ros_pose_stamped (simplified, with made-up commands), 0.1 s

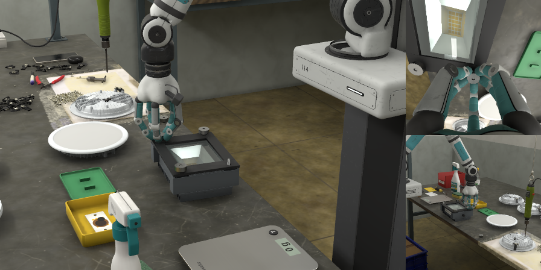R 488 -175 88, 0 0 -100, 61 -79 0, 21, tips 0 -18 147, 17 -5 146, 11 15 146, -10 16 146, -17 -6 145. Camera 1080 1187 716, -42 -82 -39, -89 46 0
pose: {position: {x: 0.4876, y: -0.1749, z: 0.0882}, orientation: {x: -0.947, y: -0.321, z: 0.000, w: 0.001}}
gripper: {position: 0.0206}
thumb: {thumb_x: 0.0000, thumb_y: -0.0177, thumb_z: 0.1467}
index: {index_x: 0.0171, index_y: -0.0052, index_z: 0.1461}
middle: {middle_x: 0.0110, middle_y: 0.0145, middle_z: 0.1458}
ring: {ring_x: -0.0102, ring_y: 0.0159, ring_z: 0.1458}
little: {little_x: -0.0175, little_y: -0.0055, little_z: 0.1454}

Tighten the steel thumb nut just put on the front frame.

pose: {position: {x: 0.4872, y: -0.1761, z: 0.0884}, orientation: {x: -0.995, y: -0.104, z: 0.000, w: 0.001}}
gripper: {position: 0.0060}
thumb: {thumb_x: 0.0000, thumb_y: -0.0074, thumb_z: 0.1409}
index: {index_x: 0.0044, index_y: -0.0018, index_z: 0.1392}
middle: {middle_x: 0.0019, middle_y: 0.0046, middle_z: 0.1388}
ring: {ring_x: -0.0036, ring_y: 0.0038, ring_z: 0.1387}
little: {little_x: -0.0059, little_y: -0.0021, little_z: 0.1390}
